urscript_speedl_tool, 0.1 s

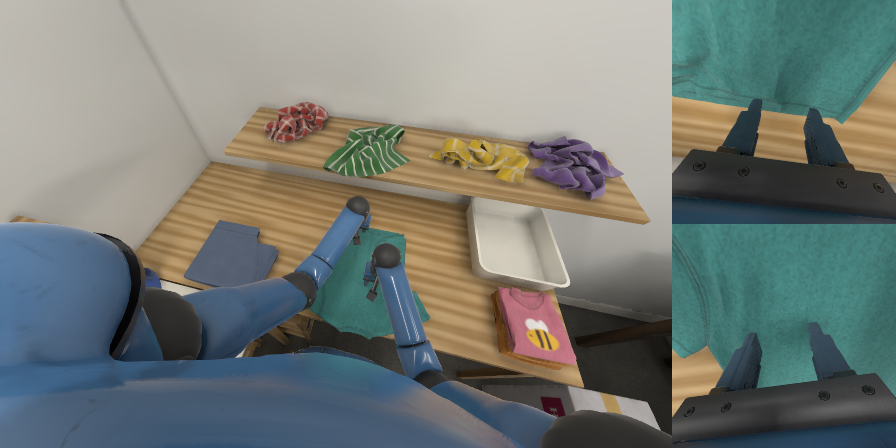R 140 785 290, 1 100 3, -97 0 24, 55. L 86 778 528, 7 95 31, -97 0 24, 50. Base. Camera 1611, 0 82 57, 100 0 0

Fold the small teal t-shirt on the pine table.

speedl(in_tool([-0.065, 0.009, -0.021, 0.02, -0.14, 0.00]), a=5) # right
rq_move(117) # right
speedl(in_tool([0.128, 0.123, -0.073, 0.00, 0.00, 0.00]), a=5) # left
rq_move(129) # left
set_base([0.000, 0.000, 0.00])
